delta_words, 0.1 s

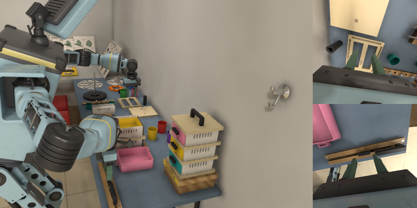R -147 668 827, 0 100 0, 35 0 -94, 48. L -125 654 1620, 0 100 0, -94 0 -35, 40. Base. Camera 738, 3 40 92, 100 -6 0

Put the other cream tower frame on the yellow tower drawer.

L down 4
